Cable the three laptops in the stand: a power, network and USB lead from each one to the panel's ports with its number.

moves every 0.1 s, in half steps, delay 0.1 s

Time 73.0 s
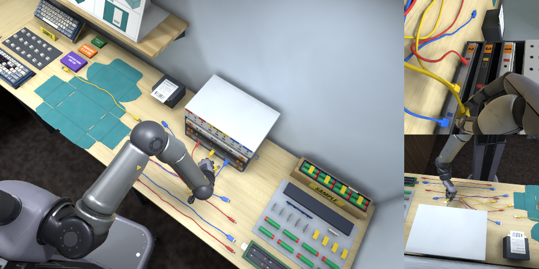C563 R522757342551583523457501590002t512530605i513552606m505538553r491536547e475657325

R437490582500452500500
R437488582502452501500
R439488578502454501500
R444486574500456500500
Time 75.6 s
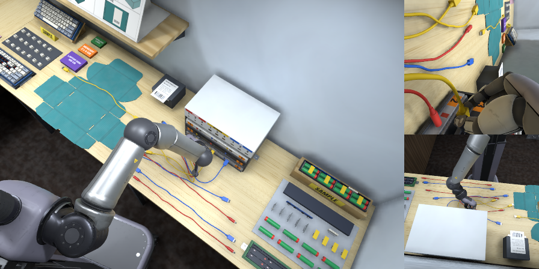C563 R506763372533583545418501558002t512530605i513552606m505538553r491536547e468667332

R505492503
R504494505
R503496504
R502498505
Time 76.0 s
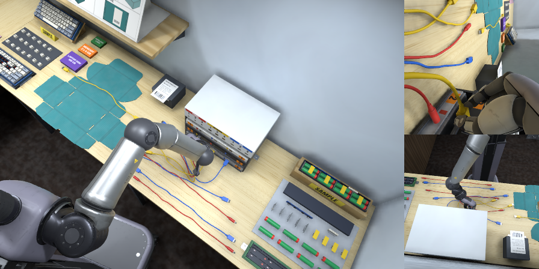C563 R507762373532583545418501558002t512530605i513552606m505538553r491536547e468667332

R502498505
hold
R503498504
Rt502515495i502486495
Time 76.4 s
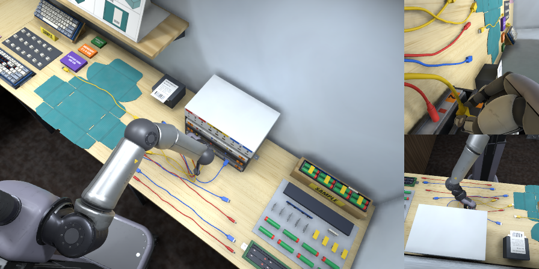C563 R507762373532583545418501558002t512530605i513552606m505538553r491536547e468667332

Rt503517494i503484494
R499500502t502519493i503482493
Rt503521492i504480492
Rt503523490i504478490
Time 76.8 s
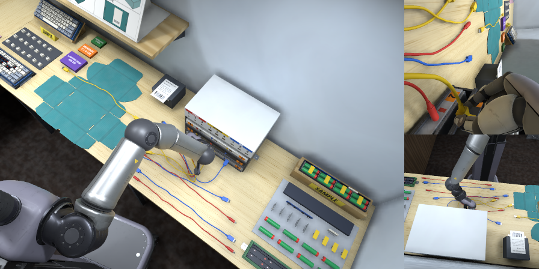C563 R508762374532583545418501558002t513530605i513552606m505538553r491536547e468667332

R498500499507500495500t504532483i505469483
R495502497518500487500t503535481i501467480
R497502501530500478500t504535480
R499502502537498474500t506535480
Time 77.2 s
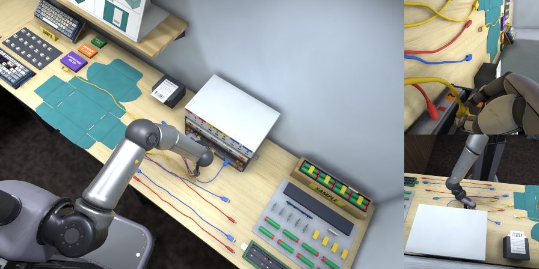C563 R508762373534581548418500558001t512531605i514551605m505538553r491536547e469667332

R502504501538498473500
R501502503539498471500
R504502505534498475500
R507500508524498481500
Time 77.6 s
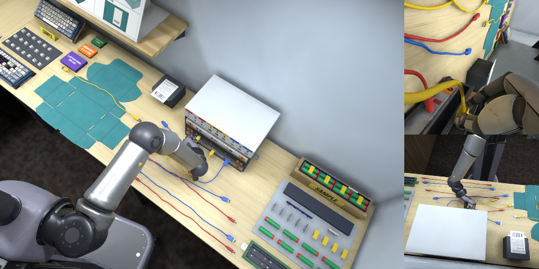C563 R508763374544563564418500557001t513531605i513551605m505538553r491536547e471670331

R510498510515498490500
R511498513
R512498516
R512498516
